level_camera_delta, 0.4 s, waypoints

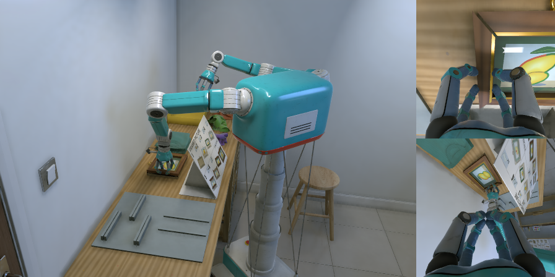R -18 681 1885, -41 81 -41, 9 -41 -91, 5, tips 0 -9 124, 9 0 123, 0 9 123, -9 0 123. L -195 1038 1631, 0 100 -1, -57 1 82, 34, tips 0 22 121, 25 0 122, 0 -25 122, -24 0 122. Base. Camera 1079, 2 46 89, 100 -4 0

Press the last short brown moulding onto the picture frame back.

R500500500500500500499t500500499i500500500m500499500r500500500 L500508503500500500485t500471481i458499468m500542467r541499467 B500500500
